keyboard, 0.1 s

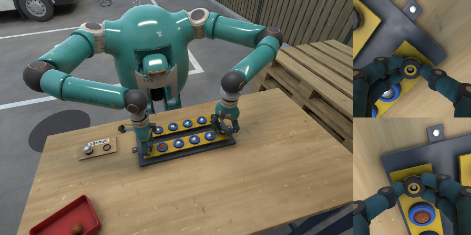R -141 590 438, 0 100 0, -6 0 100, 19, tips 0 -18 144, 12 19 146, -12 18 145. L 160 589 515, 0 100 0, 80 0 -60, 20, tips 0 19 145, 12 -19 146, -12 -18 146. Base. Camera 1493, -4 70 71, 100 5 0

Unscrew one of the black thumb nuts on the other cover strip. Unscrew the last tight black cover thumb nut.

R> q13 x15 L> q13 x15
